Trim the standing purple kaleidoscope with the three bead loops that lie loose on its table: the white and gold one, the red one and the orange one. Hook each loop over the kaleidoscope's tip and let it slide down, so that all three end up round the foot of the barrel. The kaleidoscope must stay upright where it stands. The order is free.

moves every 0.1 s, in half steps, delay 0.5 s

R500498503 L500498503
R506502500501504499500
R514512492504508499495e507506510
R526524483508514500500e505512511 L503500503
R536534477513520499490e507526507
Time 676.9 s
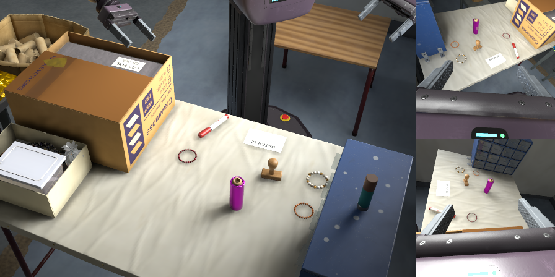C545 R449713560567544440454462420110e435709666 L615707565429555456444494582110e683702662

R543544470516526499500e506538500
R549552464518530499486
R552554461518532499500
R552554461517534497496
R552554464518534496500
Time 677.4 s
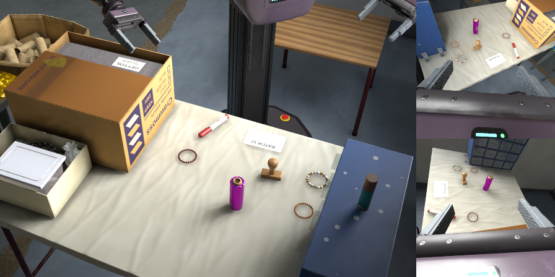C545 R453717557562547437447466422110e436711667 L615707565429555456444494582110e683702662

R550554466520532498495
R547558466520532498500e481490452
R544562465518534499497e480490439
R539568468518534499500
R532574472520532498500
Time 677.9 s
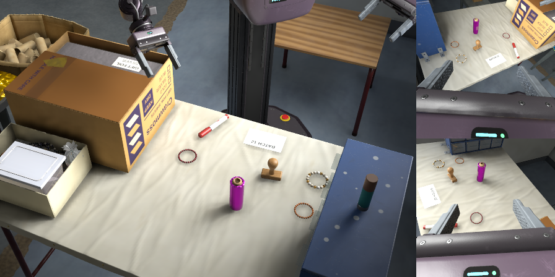C545 R466732546544557430426480436092e437718666 L615707565429555456444493582110e683702662

R523578478520532498500
R516580482518534499500
R507582485518534499500e494482419
R500584489520532498500e501490421
R493582493517530497500
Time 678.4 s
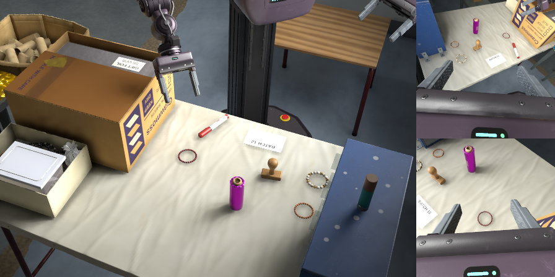C545 R478750536524569432409491460084e432715652 L615707565429555456444494582110e683702662

R489572497516528499500
R487558501513522499500
R490538501510516499500
R494522503
hold
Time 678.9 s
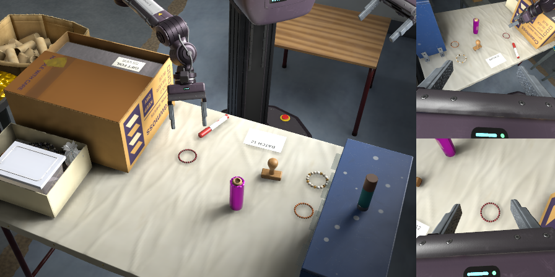C545 R481773531505581442401498489084e430709631 L615707565429555456444494582110e683702662

R500500503500500500500
hold
hold
hold
hold
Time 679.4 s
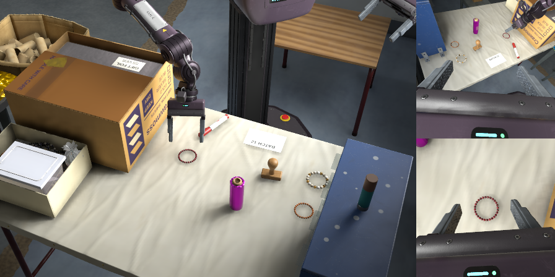C545 R478785530498586449400500504084e431707620 L615707565429555456444493582110e683702663

R501496504
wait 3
R501510499
R501526496
R500540494
R499546493
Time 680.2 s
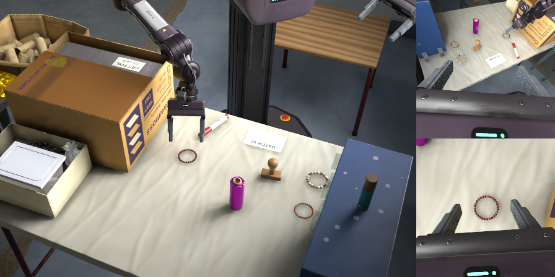C545 R479785531498586449400500504084e431706620 L615707565429555456444494582110e683702662

R501542496
R501534499
R501528499
R500524500
R500514503
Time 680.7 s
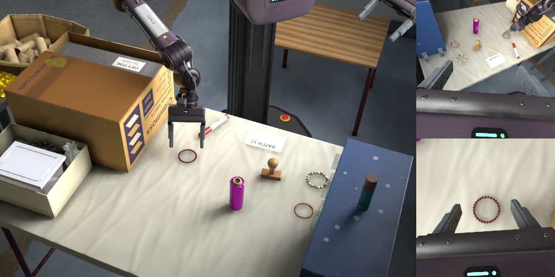C545 R479792529498586449400500504084e432706618 L615707565429555456444494582110e683702662

hold
hold
R501498501500500500470
R501498501
hold
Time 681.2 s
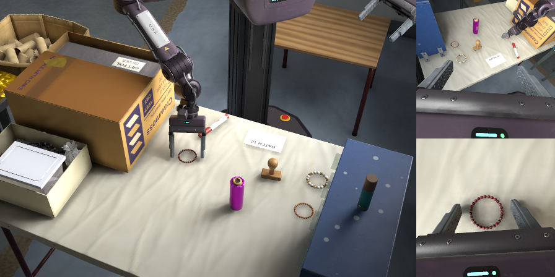C545 R479801528498586449400500504084e433705613 L615707565429555456444494582110e683702663

hold
hold
hold
R500498503500500500494
hold
hold
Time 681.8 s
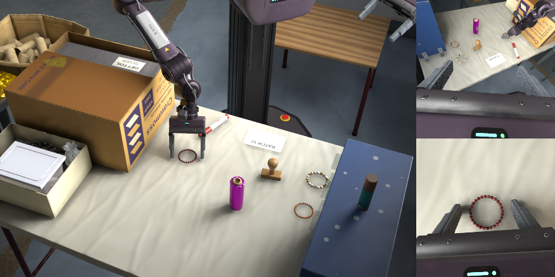C545 R479801528498586449400500504082e433705613 L615707565429555456444494582110e683702663

hold
R504484499
R509466492500498500500
R519450479500494500500
R530440462500492500500
R543440447500492500500
R552440436500492500500
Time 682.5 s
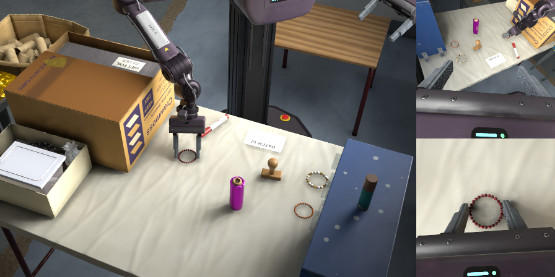C545 R479801528498586449400500504058e433705613 L615707565429555456444494582110e683702663

R556442432500490500500
R558442430499490501500
R559446429499490501500e551478426
R559450426500490500500e557476426
R559456423500490500500e562478429
